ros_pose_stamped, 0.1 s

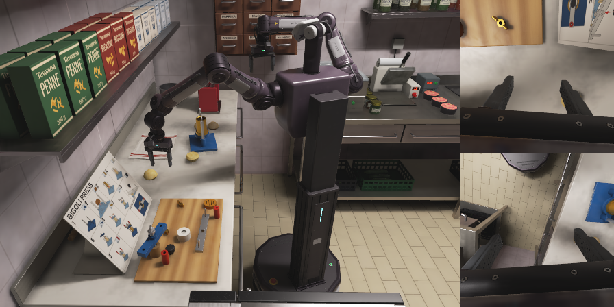R 438 74 430, 0 0 -100, 0 100 0, 110. L 74 699 179, 0 -1 -100, 45 89 -1, 71. Base. Camera -1226 774 973, 82 -25 -51, -30 -95 -2
right_pose: {position: {x: 0.4384, y: 0.0738, z: 0.4302}, orientation: {x: 0.000, y: -1.000, z: 0.001, w: 0.001}}
right_gripper: {position: 0.1100}
left_pose: {position: {x: 0.0741, y: 0.6985, z: 0.1790}, orientation: {x: 0.233, y: 0.973, z: -0.004, w: 0.001}}
left_gripper: {position: 0.0705}
base: {forward: 0.0000, left: 0.0000, turn_left: 0.000}

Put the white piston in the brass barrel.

right_pose: {position: {x: 0.4382, y: 0.0740, z: 0.4304}, orientation: {x: 0.000, y: -1.000, z: 0.001, w: 0.000}}
left_pose: {position: {x: 0.0221, y: 0.7062, z: 0.1702}, orientation: {x: 0.252, y: 0.968, z: 0.002, w: -0.001}}
